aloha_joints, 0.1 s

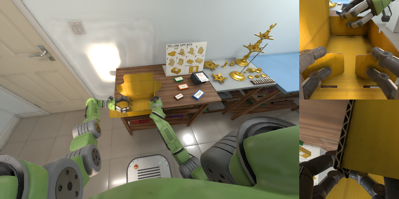R joints -22 -27 34 96 -14 -63 -52, 556 -119 850, 83 -11 -54, -1 98 -22, 4, tips 19 -9 144, 18 11 143, -18 2 145, -18 -9 147. L joints 17 25 24 21 117 -128 21, 549 101 837, -2 -97 -22, -100 2 -1, 67, tips 19 41 147, 18 -43 146, -18 -36 146, -18 37 146. Torso joints 679. Base. Head -8 55. Camera 100 -11 1515, 57 -8 -82, -14 -99 0
[0.303, 0.438, 0.421, 0.366, 2.045, -2.241, 0.374, 0.53, 0.019, 0.041, 0.147, 0.018, -0.043, 0.146, -0.018, -0.036, 0.146, -0.018, 0.037, 0.146, -0.379, -0.463, 0.592, 1.668, -0.238, -1.093, -0.906, 0.04, 0.019, -0.009, 0.144, 0.018, 0.011, 0.143, -0.018, 0.002, 0.145, -0.018, -0.009, 0.147, 0.679, 0.000, 0.000, 0.000, -0.141, 0.959]

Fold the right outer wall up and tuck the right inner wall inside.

[0.301, 0.452, 0.396, 0.355, 2.026, -2.232, 0.369, 0.42, 0.018, 0.039, 0.147, 0.018, -0.039, 0.147, -0.018, -0.038, 0.147, -0.018, 0.038, 0.147, -0.351, -0.478, 0.608, 1.685, -0.164, -1.071, -1.003, 0.00, 0.019, -0.005, 0.142, 0.018, 0.011, 0.142, -0.018, -0.010, 0.138, -0.018, 0.010, 0.138, 0.678, 0.000, 0.000, 0.000, -0.141, 0.959]
